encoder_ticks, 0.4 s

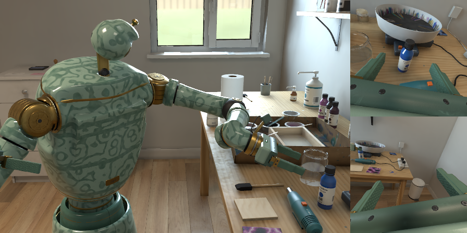R joints 22 43 54 125 -108 89 -71, 477 -418 282, 85 52 -7, 49 -76 43, 110. L joints 92 36 -78 101 46 -116 -54, 720 261 134, 81 48 -34, 51 -86 0, 92. Torso joints 145. Camera 1085 -611 566, -67 68 -31, 71 70 -1
2293,2532,2664,3472,823,3062,1242,110,3100,2463,1156,3198,2566,727,1437,92,145

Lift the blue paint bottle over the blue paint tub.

2293,2532,2664,3472,823,3062,1242,110,3099,2448,1102,3048,2460,923,1379,63,145
